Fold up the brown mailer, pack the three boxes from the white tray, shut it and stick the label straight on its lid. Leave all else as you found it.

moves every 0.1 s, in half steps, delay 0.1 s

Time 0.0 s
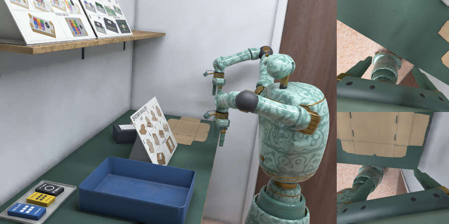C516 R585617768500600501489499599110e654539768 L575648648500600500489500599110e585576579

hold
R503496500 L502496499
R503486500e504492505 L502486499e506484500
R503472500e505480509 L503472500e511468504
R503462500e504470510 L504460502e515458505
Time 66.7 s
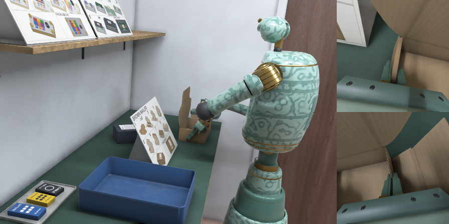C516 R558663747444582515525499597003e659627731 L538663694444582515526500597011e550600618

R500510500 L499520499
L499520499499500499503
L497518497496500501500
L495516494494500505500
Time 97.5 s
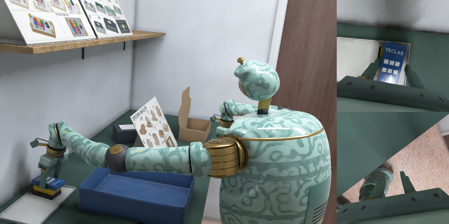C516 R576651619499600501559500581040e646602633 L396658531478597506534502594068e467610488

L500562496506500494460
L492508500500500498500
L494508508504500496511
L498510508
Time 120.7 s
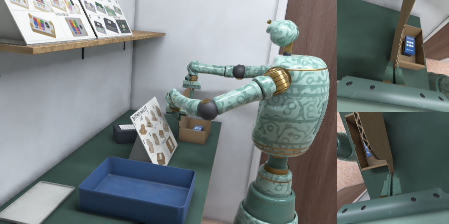C516 R544626761498598479404503527002e616571758 L523632688520570568596498474003e548590588

hold
R501502497500504500500 L504502502499496498500
R508502494500524500500 L512502499497478499500
R515502490500544500500 L521502498497456502500
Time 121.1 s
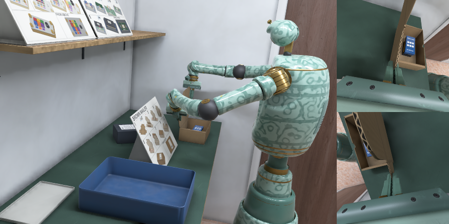C516 R545626761497598479405503530002e617571758 L524632688518571569597498478002e548590587

R520502486501558502500 L527502501497442502500
R519502485500566500500 L534502503497438499500e515520480
R518502480500574500500 L538502510499432498500e533562506
R519502478500578500500 L535502515498424501500e543584538
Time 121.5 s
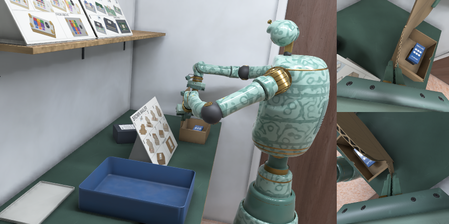C516 R548626758487598485428501569002e627573766 L530632687485572568597499523003e551591579

R518502473497582499500 L532502522500418500500
R514502471497588499500e513482513 L528502527500414500500
R509502470497588499500 L526500531501414502500
R505502472497582499500 L521500531502418503500
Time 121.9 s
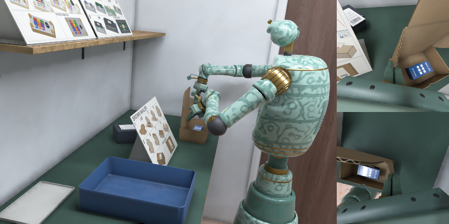C516 R551627753480598498485499599002e633570771 L536632691447572545564500577003e561609593

R504504473498570504500 L519500528502428506500
R509506477498556511500 L516502520503442512500
R515510483501540519500 L516506513507462522500
R524516489505518528500 L519512504511484531500e514508503
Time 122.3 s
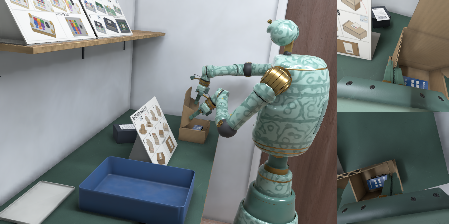C516 R553627748474596509534500594002e632568771 L539633696427566514518500598003e578620619

R530520491508502536500 L521518495510500536500e495506475
R533522492510496536500 L520520491508506540500e490506468
R530524494512494535500 L519520492507508539500e494504473
R527524496511492534500 L514518493508508536500e495502479
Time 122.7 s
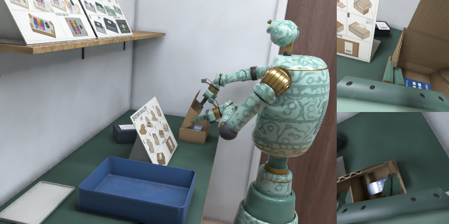C516 R559631746449584517536503593002e644574776 L544638695411543518518497598002e579622616

R521520495510492525500 L511514495505506528500
R512512497505496511500 L505508497503502515500
R506506498502498503500 L502504499502500506500
hold
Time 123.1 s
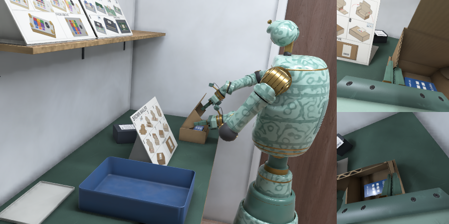C516 R562635745436574519531503595002e654580778 L545640695406527522522498598002e578622613

hold
R499500498499500498500
hold
R502500499
R502500499e503508498
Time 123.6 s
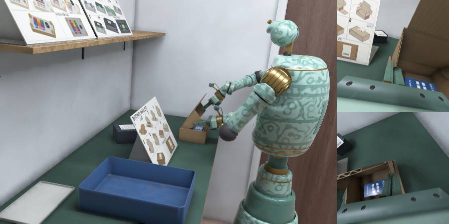C516 R562635745436574519531503595002e654580778 L545641695406527522522498598002e578622613

Re512530492
Re517546486
Re518552483
R500500500e517554479
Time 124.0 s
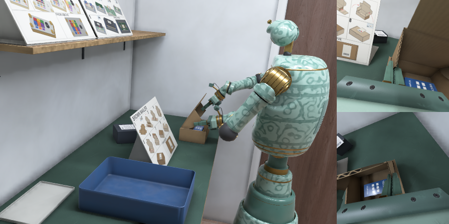C516 R562635745436574519531503595002e656585776 L545641695406527522522498598002e579622613

Re516556474
R500498500e516556470
R500498500501500502500e515556465
R498498501e515558461
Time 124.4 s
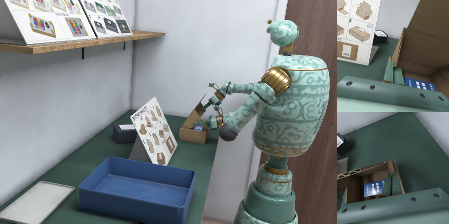C516 R562635745436575518531503595002e660597771 L545641695406526522522498598002e578622613

Re512554460
hold
R501498502
hold
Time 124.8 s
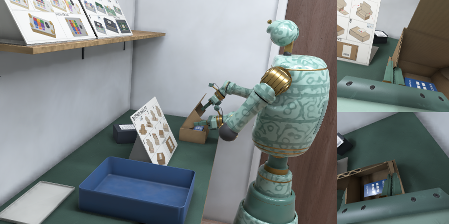C516 R562635745436575518530503595002e662607764 L545641695406526522522498598002e579622613

hold
R500498500499502503514
hold
R500500500
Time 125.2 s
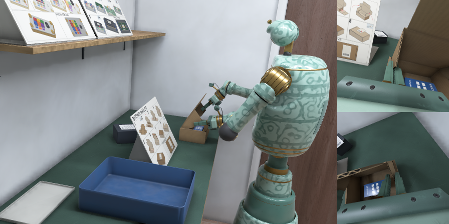C516 R562635745436574519531503595017e662607764 L545641695406526522522498598002e578622613

R499500498500500500500
R502498499502500499509
R518474502505492494500
R540446509511480488508
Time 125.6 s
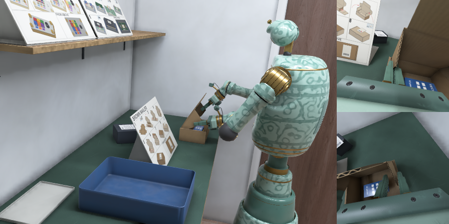C516 R563634745436575519530502595025e662607764 L545641695406526522522498598002e578622613

R536442531520460476500
R517452556530442462510
R493458558535430459500
R475454541533424463511e441450513
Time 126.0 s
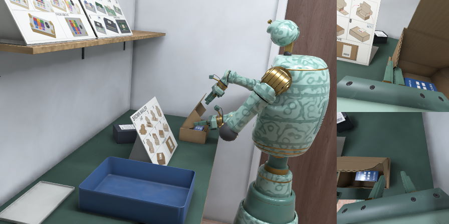C516 R568623754448584513494482598043e663595773 L545641695406526522522498598002e578622613

R466452528530422465500e425458500
R460450520528420466511e415456493
R455454502527422469500
R452460480525424476510
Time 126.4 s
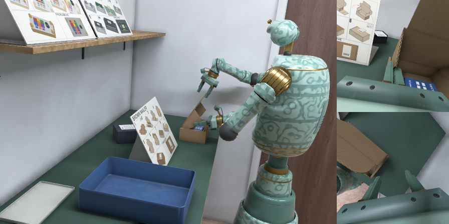C516 R560612760467594505434473570065e647584774 L545641695406526522522498598002e579622613

R453468445522432483500
R455478412517442489500
R463490392511464495500
R475500386504486499500
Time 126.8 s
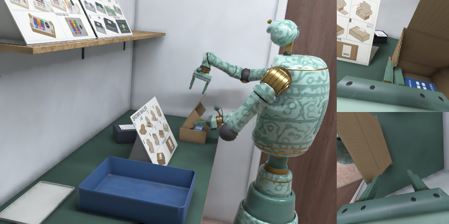C516 R549607745476597505407476527075e629577766 L545641695406526522522498598002e579622613

R499514406499498498500e470510470
R524528440497502495500
R531536467497500492500
R526542485498500489497
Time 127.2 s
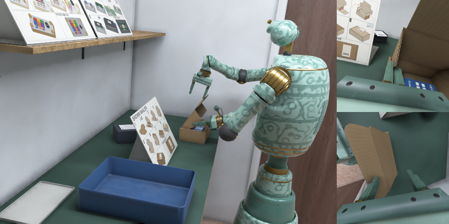C516 R550610728479598505405478524075e621578760 L545641694406526522522497598002e578622613

R520548491497502488500
R517552493495502489494
R509552496495500489500
R502548499495500489492
